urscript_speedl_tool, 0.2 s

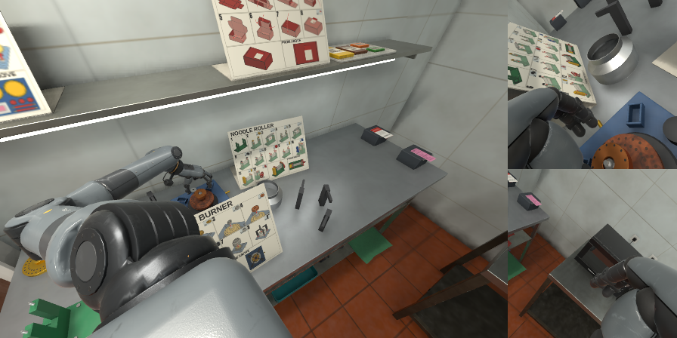R 567 182 -84, 0 100 0, 81 0 58, 96, tips 17 -13 122, 29 106 123, 6 107 125, -18 107 121. L -238 634 562, -1 100 1, -87 -1 -49, 72, tips 17 -3 124, 28 -91 125, 6 -91 124, -13 -40 66. Base. Head 54 43. Camera 768, 0 68 73, 100 0 0

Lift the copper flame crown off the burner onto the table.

speedl(in_tool([0.000, 0.000, 0.000, 0.00, 0.00, 0.00]), a=5) # right
rq_move(0) # right
set_thumb([0.000, 0.000, 0.000]) # right
set_index([0.000, 0.000, 0.000]) # right
set_middle([0.000, 0.000, 0.000]) # right
set_ring([0.000, 0.000, 0.000]) # right
speedl(in_tool([0.000, 0.000, 0.000, 0.00, 0.00, 0.00]), a=5) # left
rq_move(63) # left
set_thumb([0.000, 0.000, 0.000]) # left
set_index([0.000, 0.000, 0.000]) # left
set_middle([0.000, 0.000, 0.000]) # left
set_ring([0.000, 0.000, 0.000]) # left
set_base([0.000, 0.000, 0.00])
set_head([0.00, 0.00])
